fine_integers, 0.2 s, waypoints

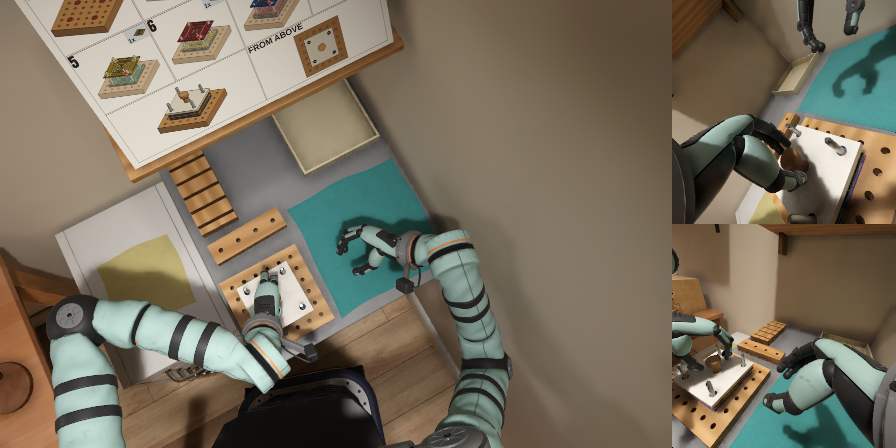R 429 -162 135, -25 59 -77, 92 39 0, 32, tips 13 17 105, 18 62 105, 4 62 105. L 394 -9 88, 10 0 -99, -99 8 -10, 36, tips 13 -15 105, 18 -64 106, 4 -63 105. Base. Camera 275 -95 1147, 22 -5 -97, -19 -98 1
42948,-16158,13524,-13844,-20996,-5063,3172,1267,1745,10463,1777,6175,10522,367,6180,10490,39380,-935,8807,-20769,22520,-1056,3584,1305,-1478,10459,1811,-6364,10560,356,-6279,10473,0,0,0

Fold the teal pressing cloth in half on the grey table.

43585,-17082,12812,-14281,-21310,-4729,3207,1277,1717,10465,1772,6136,10590,368,6188,10486,39312,-957,10051,-20768,22518,-1056,3595,1314,-1465,10460,1764,-6392,10562,360,-6309,10470,-3,2,2
